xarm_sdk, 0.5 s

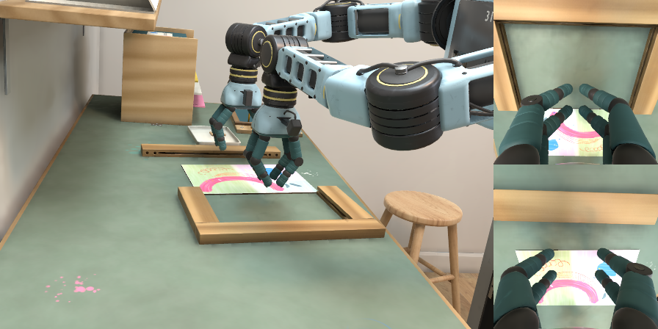R 468 -283 55, -1 3 -100, -99 -16 0, 60, tips 18 -38 131, 19 38 131, -19 38 131, -19 -38 131. L 432 -64 59, -1 1 -100, 99 16 -1, 8, tips 19 12 131, 19 -12 131, -19 -12 131, -19 12 131. Base. Camera 641 898 396, -16 -94 -31, -99 13 10
right.set_servo_cartesian([467.7, -283.1, 55.3, 180.0, 1.9, -80.5])
right.set_gripper_position(455)
right.move_thumb(18.4, -37.9, 131.0)
right.move_index(18.6, 38.1, 131.0)
right.move_middle(-18.6, 37.7, 131.3)
right.move_ring(-18.6, -37.7, 130.8)
left.set_servo_cartesian([431.5, -63.8, 58.5, -179.6, -0.7, 99.5])
left.set_gripper_position(62)
left.move_thumb(18.7, 12.3, 131.0)
left.move_index(18.6, -12.0, 131.1)
left.move_middle(-18.6, -12.3, 130.9)
left.move_ring(-18.6, 12.4, 130.7)
base.move(0.0, 0.0, 0.0)

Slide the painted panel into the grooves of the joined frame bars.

right.set_servo_cartesian([471.4, -305.6, 49.4, 180.1, -0.1, -80.5])
right.set_gripper_position(453)
right.move_thumb(18.4, -37.4, 130.9)
right.move_index(18.6, 38.1, 131.1)
right.move_middle(-18.6, 37.7, 131.1)
right.move_ring(-18.6, -38.1, 130.8)
left.set_servo_cartesian([434.9, -88.2, 49.9, -180.0, -0.1, 99.5])
left.set_gripper_position(64)
left.move_thumb(18.7, 12.5, 131.0)
left.move_index(18.6, -12.2, 131.2)
left.move_middle(-18.6, -12.4, 130.8)
left.move_ring(-18.6, 12.2, 131.0)
base.move(0.0, -0.1, 0.0)
